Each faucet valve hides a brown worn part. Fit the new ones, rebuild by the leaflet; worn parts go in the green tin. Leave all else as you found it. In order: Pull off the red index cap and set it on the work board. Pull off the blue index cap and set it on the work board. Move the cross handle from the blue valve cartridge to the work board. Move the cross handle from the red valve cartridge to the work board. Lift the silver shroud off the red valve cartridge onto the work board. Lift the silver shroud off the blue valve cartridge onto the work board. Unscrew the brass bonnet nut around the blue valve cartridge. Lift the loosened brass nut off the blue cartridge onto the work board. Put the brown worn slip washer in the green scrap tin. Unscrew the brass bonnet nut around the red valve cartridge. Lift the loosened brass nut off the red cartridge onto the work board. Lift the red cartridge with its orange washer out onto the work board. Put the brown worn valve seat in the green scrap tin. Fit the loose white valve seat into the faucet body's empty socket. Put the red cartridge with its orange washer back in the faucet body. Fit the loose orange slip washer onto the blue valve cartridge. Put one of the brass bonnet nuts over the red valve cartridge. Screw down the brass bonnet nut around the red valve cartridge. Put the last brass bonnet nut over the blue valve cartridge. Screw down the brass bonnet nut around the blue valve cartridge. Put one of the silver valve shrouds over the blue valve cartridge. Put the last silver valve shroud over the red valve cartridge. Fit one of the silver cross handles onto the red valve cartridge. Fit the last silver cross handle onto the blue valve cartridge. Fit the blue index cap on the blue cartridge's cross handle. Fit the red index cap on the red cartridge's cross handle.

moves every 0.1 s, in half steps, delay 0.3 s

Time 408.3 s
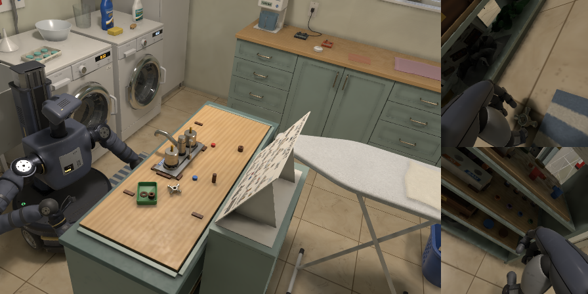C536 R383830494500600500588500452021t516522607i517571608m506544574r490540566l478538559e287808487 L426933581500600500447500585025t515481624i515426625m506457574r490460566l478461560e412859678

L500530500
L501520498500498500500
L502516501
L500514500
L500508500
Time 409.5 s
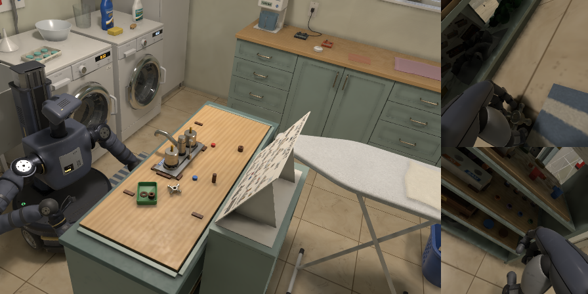C536 R383830494500600500588500452021t516522607i517571608m506544574r490540566l478538559e287808487 L426940581500600500446500584025t515481624i515426625m506457574r490460566l478461560e409862676

Lt500501500i500502500
Lt500496499i501506498m500500499r500500499l500500499
Lt501490497i502511496m500500497r500500497l501500497
Lt501486495i502513495
Lt501486496m500500497r500500497l501499497
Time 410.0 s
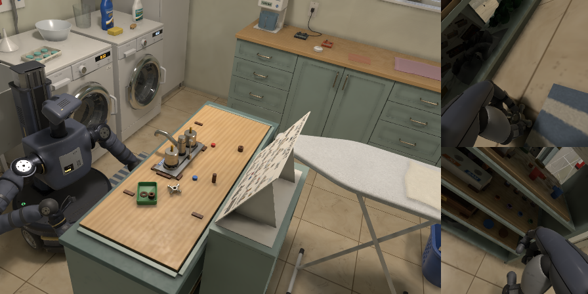C536 R383830494500600500588500452021t516522607i517571608m506544574r490540566l478538559e287808487 L426940581500600500446500584010t515471625i515437626m506457574r490460566l478461560e409862676

Lt501485496i501514496m500500497r500500497l501499497
Li502514496m500500497
Lm500500497r500500497l500500498
Lm500500497l500500498
Lm500500497r499500497l500500498
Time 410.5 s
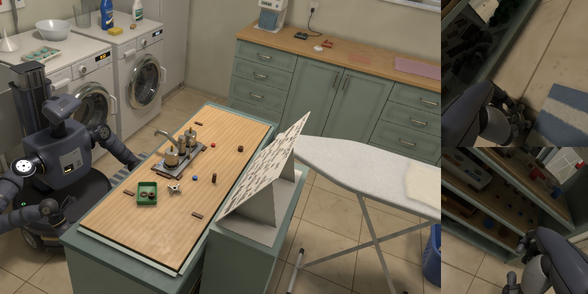C536 R383830493500600500588500452021t516522607i517571608m506544574r490540566l478538559e287808487 L426940581500600500446500584007t515469624i515439625m507456570r491460561l479460555e409862676

hold
Lm500500497r500499498l500499499
L500496500
L500492500
L500488500t502486495m500499498r499499499l500499499
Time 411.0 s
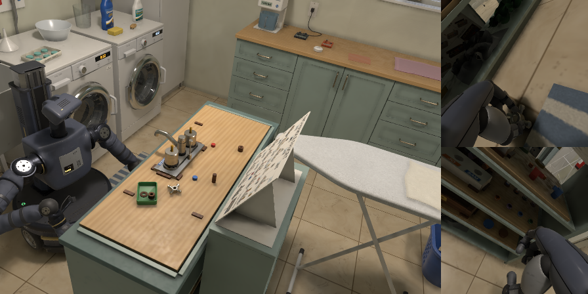C536 R383830494500600500588500452021t516522607i517571608m506544574r490540566l478538559e287808487 L426940581500600500446500584007t515469624i516439625m507456565r490460558l479460552e409862676

L498486499
L498482499
L500476500t502485496r500498499
L502466501
L502460501
